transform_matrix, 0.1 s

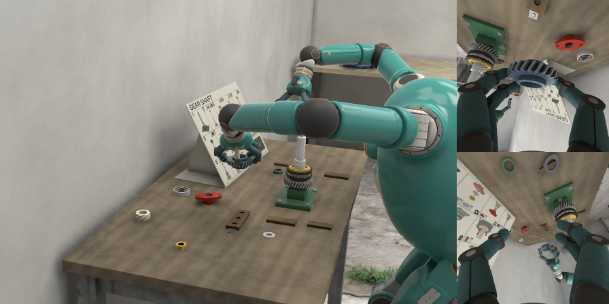R 466 -196 217, 13 59 -80, -93 36 11, 77, tips 0 -48 146, 12 46 147, -12 46 147. L 531 168 176, 10 -70 -71, 96 26 -12, 62, tips 0 43 145, 12 -44 147, -12 -28 145. Camera 60 1807 766, 28 -91 -32, -95 -30 3
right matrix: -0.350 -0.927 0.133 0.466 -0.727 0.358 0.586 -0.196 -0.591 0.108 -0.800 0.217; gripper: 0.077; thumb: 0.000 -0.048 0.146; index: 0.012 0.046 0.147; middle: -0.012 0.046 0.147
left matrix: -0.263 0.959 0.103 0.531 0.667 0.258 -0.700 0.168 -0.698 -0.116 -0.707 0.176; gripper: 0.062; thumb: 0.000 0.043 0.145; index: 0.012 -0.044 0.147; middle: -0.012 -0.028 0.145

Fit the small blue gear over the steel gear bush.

right matrix: -0.418 -0.889 0.188 0.478 -0.690 0.445 0.570 -0.223 -0.591 0.108 -0.800 0.216; gripper: 0.076
left matrix: -0.228 0.972 0.066 0.501 0.679 0.207 -0.704 0.135 -0.698 -0.115 -0.707 0.209; gripper: 0.047; thumb: 0.000 0.023 0.143; index: 0.012 -0.020 0.144; middle: -0.012 -0.023 0.144
